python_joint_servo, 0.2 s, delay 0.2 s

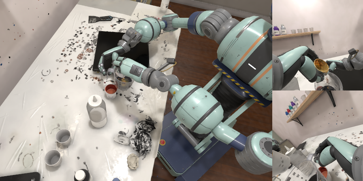R joints -21 52 26 123 56 -38 78, 506 -394 149, 57 69 -44, 77 -64 -1, 0, tips 17 42 123, 23 57 123, 7 57 121, -12 68 122. L joints 93 -1 -91 86 61 -24 64, 473 -315 252, -13 -62 -77, -61 67 -43, 45, tips 15 -15 124, 23 -77 125, 6 -74 125, -10 -41 61. Torso joints 302. Camera 776 78 849, -38 -39 -84, -79 60 8
right.servo_j([-0.364, 0.912, 0.445, 2.148, 0.977, -0.671, 1.355])
right.gripper.move(0.000)
right.move_thumb(0.017, 0.042, 0.123)
right.move_index(0.023, 0.057, 0.123)
right.move_middle(0.007, 0.057, 0.121)
right.move_ring(-0.012, 0.068, 0.122)
left.servo_j([1.622, -0.010, -1.587, 1.504, 1.059, -0.414, 1.114])
left.gripper.move(0.045)
left.move_thumb(0.015, -0.015, 0.124)
left.move_index(0.023, -0.077, 0.125)
left.move_middle(0.006, -0.074, 0.125)
left.move_ring(-0.010, -0.041, 0.061)
torso.move(0.302)

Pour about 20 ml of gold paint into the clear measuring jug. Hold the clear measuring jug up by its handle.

right.servo_j([-0.334, 1.043, 0.439, 1.921, 1.247, -0.578, 1.160])
right.move_thumb(0.021, 0.066, 0.110)
right.move_index(0.021, 0.046, 0.118)
right.move_middle(0.005, 0.045, 0.114)
left.servo_j([1.552, 0.048, -1.513, 1.684, 0.914, -0.538, 1.296])
left.gripper.move(0.030)
left.move_thumb(0.015, -0.019, 0.124)
left.move_index(0.023, -0.075, 0.125)
left.move_middle(0.006, -0.073, 0.125)
left.move_ring(-0.010, -0.041, 0.062)
